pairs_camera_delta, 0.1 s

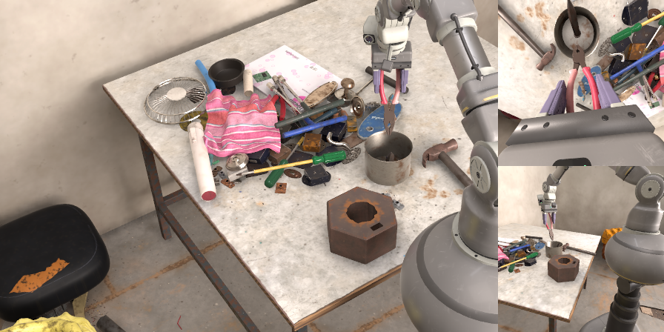R 357 -202 1924, 10 70 71, -99 2 12, 55. Camera 2104, -8 -74 -67

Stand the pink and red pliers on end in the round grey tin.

position x=+1 y=+18 z=+14 grip=-10
